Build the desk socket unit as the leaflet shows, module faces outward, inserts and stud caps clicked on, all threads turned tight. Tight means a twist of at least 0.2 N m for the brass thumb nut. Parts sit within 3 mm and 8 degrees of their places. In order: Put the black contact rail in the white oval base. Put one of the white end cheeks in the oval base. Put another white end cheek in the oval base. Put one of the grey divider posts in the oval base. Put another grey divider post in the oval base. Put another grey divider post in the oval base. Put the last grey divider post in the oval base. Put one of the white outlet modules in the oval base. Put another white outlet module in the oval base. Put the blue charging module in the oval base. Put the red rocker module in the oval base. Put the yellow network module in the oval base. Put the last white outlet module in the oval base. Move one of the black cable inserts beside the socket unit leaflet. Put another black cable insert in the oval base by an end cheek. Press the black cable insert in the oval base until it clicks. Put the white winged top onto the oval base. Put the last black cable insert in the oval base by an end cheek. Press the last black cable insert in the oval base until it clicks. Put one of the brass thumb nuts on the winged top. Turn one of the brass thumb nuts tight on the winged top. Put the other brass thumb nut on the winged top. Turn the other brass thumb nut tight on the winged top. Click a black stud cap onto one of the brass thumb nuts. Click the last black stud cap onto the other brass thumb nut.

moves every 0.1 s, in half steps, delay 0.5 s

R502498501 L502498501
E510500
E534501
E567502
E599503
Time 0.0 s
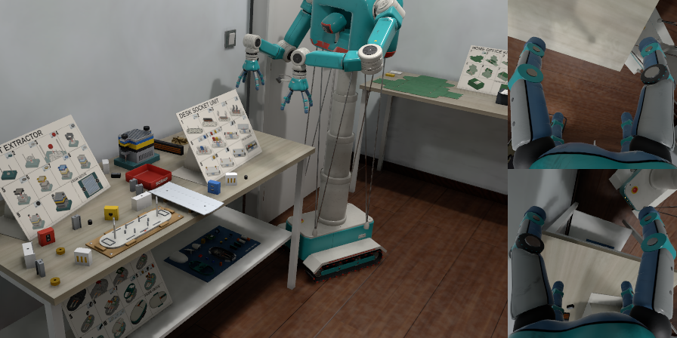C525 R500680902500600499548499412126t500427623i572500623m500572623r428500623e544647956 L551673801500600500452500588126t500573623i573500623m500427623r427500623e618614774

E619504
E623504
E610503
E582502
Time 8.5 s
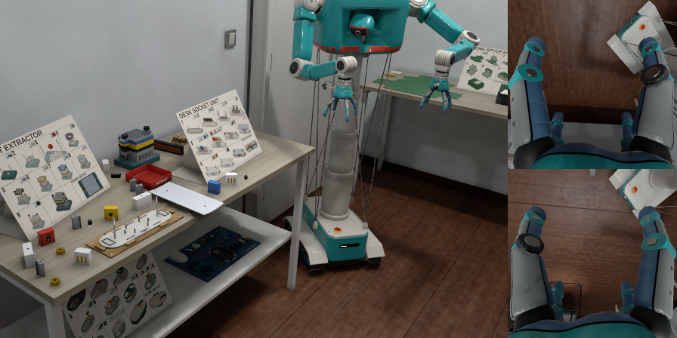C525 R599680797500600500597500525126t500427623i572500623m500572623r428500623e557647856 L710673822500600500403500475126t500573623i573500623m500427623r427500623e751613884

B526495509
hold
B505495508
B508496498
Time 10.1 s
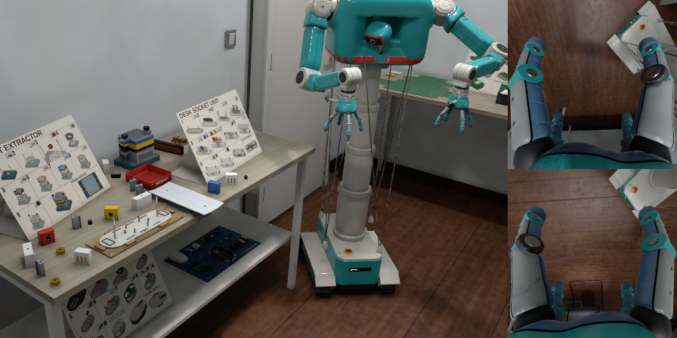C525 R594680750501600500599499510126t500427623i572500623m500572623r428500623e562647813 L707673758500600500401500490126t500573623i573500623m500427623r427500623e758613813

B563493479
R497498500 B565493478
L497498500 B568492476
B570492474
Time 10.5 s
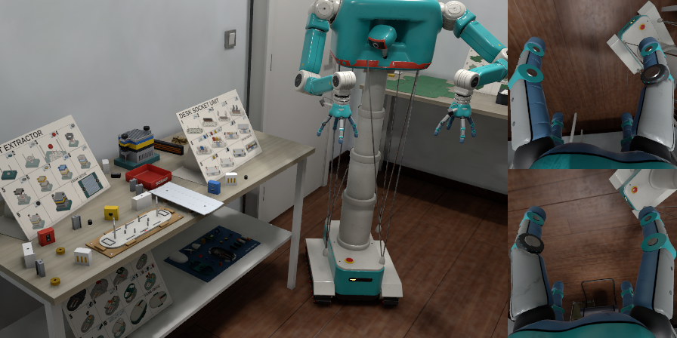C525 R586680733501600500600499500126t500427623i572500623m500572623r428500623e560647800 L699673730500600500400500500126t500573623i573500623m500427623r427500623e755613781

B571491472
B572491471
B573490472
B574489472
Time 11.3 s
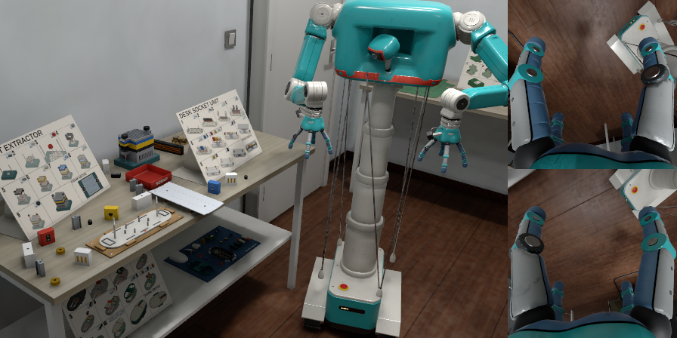C525 R554680693500600500596500474126t500427623i572500623m500572623r428500623e547647764 L662673660500600500404500526126t500573623i573500623m500427623r427500623e731614695

B571487473
B569486474
B567486475
B565485477
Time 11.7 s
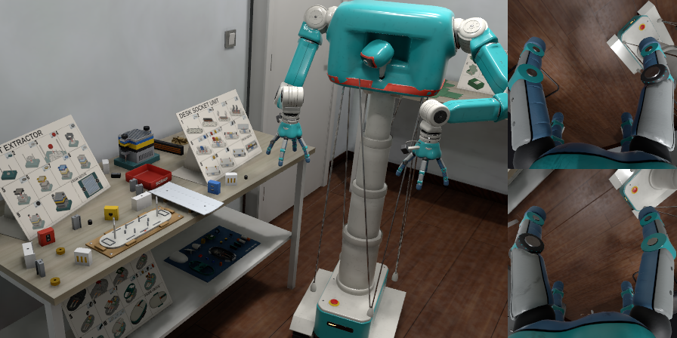C525 R532680674500600500591499459126t500427623i572500623m500572623r428500623e537647746 L634673625500600500409500541126t500573623i573500623m500427623r427500623e707614650

B563484479
B560484481
B557483483
R504498503 L504496503 B554483485
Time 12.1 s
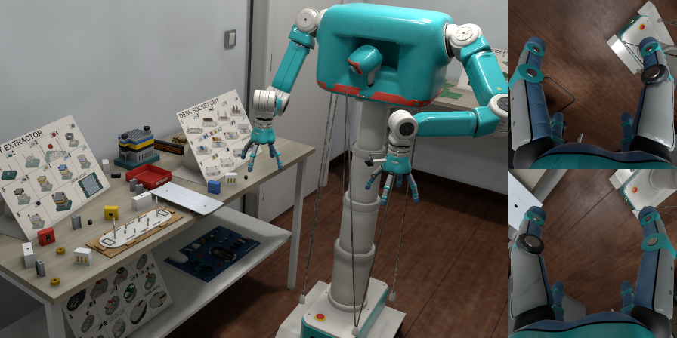C525 R509680660500600500585499447126t500427623i572500623m500572623r428500623e523647730 L603673596500600500415500553126t500573623i573500623m500427623r427500623e678613610

B551482488
B548482490
R500496502 L500496502 B544481493
B541481495
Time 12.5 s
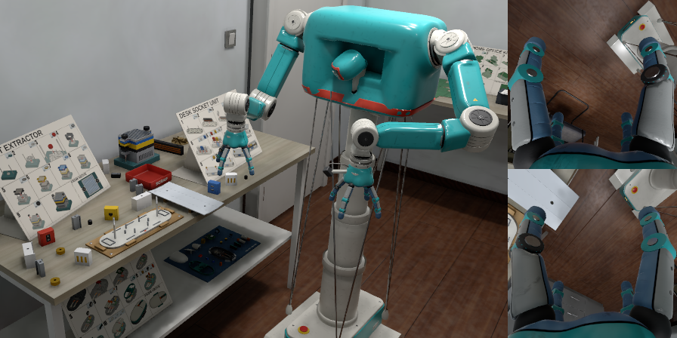C525 R487680650500600500577499436126t500427623i572500623m500572623r428500623e510647718 L572673575500600500423500564126t500573623i573500623m500427623r427500623e648613578

B537480499
B533480502
B528479505
B524479508
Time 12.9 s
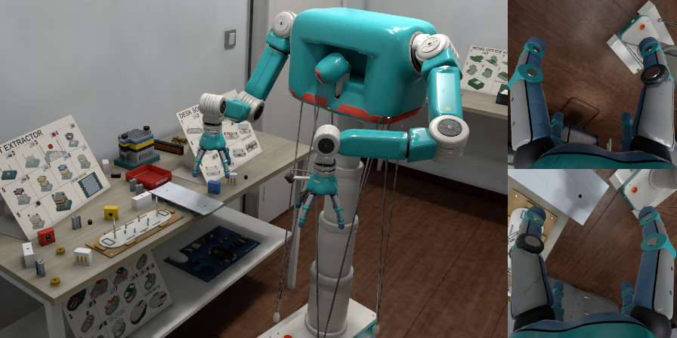C525 R470680644500600500570499429126t500427623i572500623m500572623r428500623e499647709 L546673561500600500430500571126t500573623i573500623m500427623r427500623e621613556

B519479511
B515478514
B510478516
L504498502
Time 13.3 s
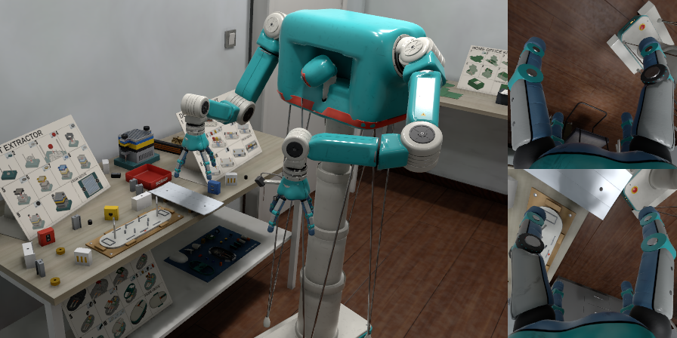C525 R457680641500600500565499424126t500427623i572500623m500572623r428500623e490647704 L528673553500600500435500576126t500573623i573500623m500427623r427500623e602613542

hold
L502496502
hold
hold
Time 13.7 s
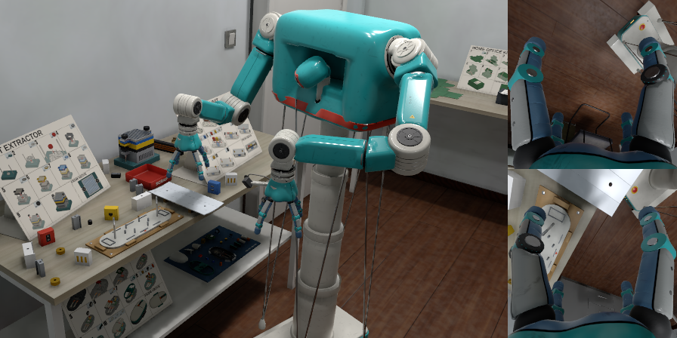C525 R453680640500600500564499423126t500427623i572500623m500572623r428500623e486647701 L522673550500600500436500577126t500573623i573500623m500427623r427500623e593613537

hold
hold
hold
hold
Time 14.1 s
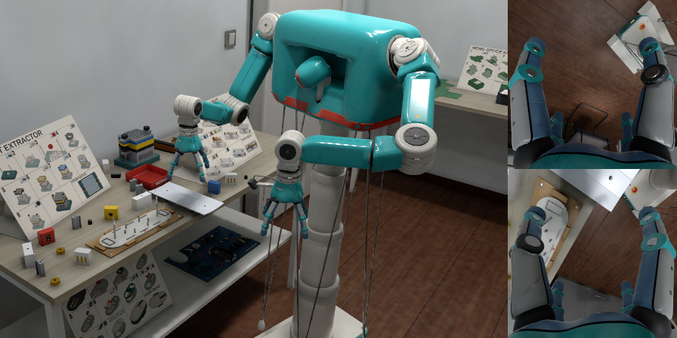C525 R453680637500600500566499425126t500427623i572500623m500572623r428500623e485647699 L525673550500600500434500575126t500573623i573500623m500427623r427500623e596613538

L500498502
L502496500 B500500500
L502496500
R504494506e498508500 Le500506498
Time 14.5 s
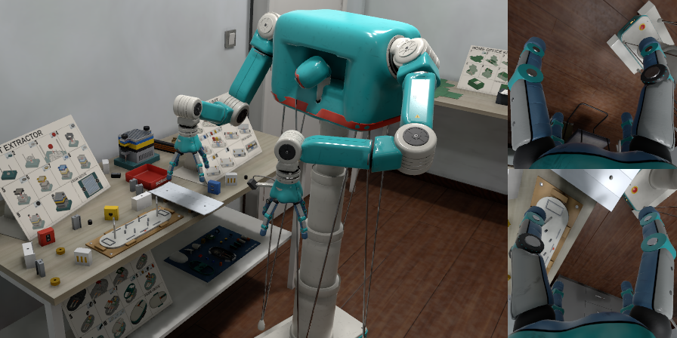C525 R453680637500600500566499425126t500427623i572500623m500572623r428500623e485647699 L525673549500600500434500575126t500573623i573500623m500427623r427500623e596613538

Re496514494 Le502510496
R498498494e494516494 L500498496e502512494
Re484514498 Le502512494
Re464510511 Le500514494
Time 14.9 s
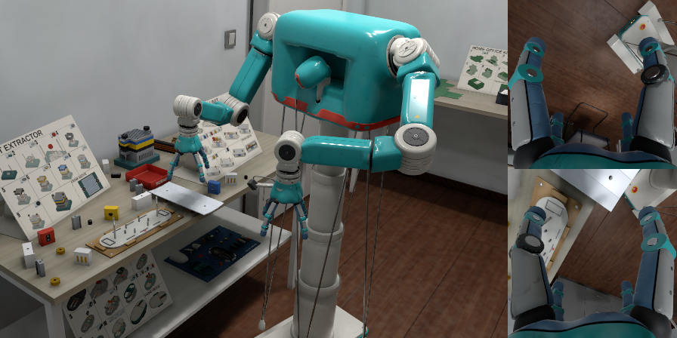C525 R453680638500600500566500425126t500427623i572500623m500572623r428500623e485647699 L525673550500600500434500575126t500573623i573500623m500427623r427500623e597613538

Re450504519 Le498518494
Re446502519 L498496502e496520494
R498496500e448504517 Le496520494
Re450504513 Le496522492
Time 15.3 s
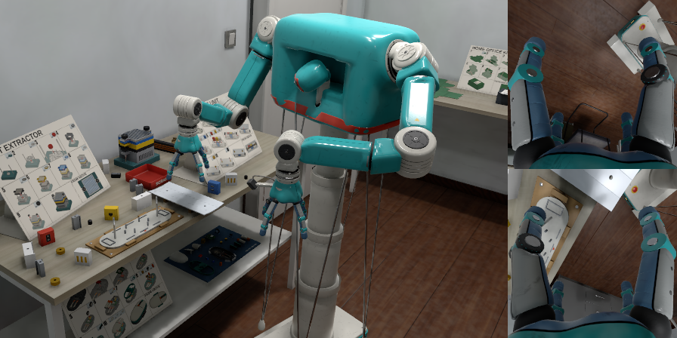C525 R453680636500600500566499425126t500427623i572500623m500572623r428500623e484650699 L525673549500600500434500575126t500573623i573500623m500427623r427500623e597615537

Re452504511 Le498522492
Re456504509 Le496522492
Re458502507 Le496522492
Re462502505 Le496524494
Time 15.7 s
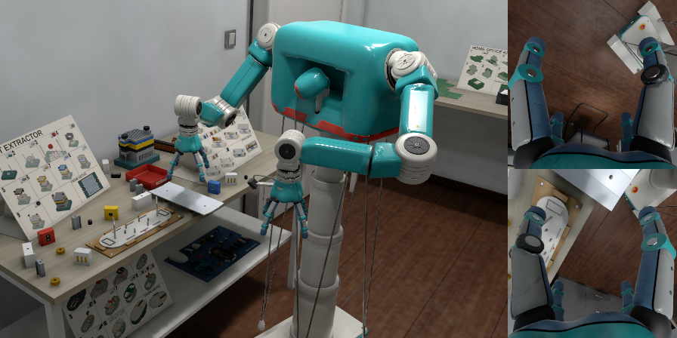C525 R453680637500600500566500425126t500427623i572500623m500572623r428500623e475651701 L525673549500600500434500575126t500573623i573500623m500427623r427500623e596619536

Re464502505 L500496500e496522494
Re466502503 Le496522494
Re470504501 Le496522494
Re472504501 Le494522494
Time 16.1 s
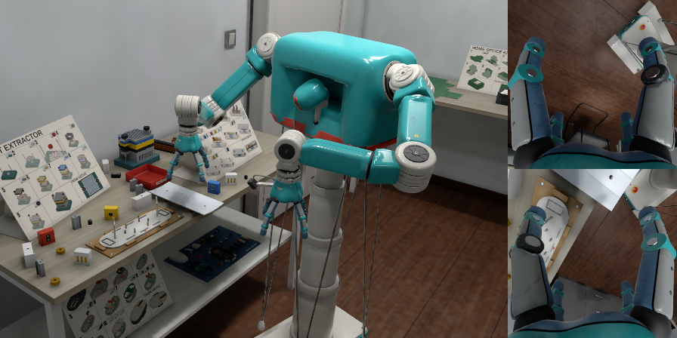C525 R453680637500600500566500425126t500427623i572500623m500572623r428500623e464652704 L525673549500600500434500575126t500573623i573500623m500427623r427500623e596623534

R500498502e474506499 Le494524494
Re476508498 L500498502e494524494
Re480510496 Le494524494
Re482508496 Le494522496
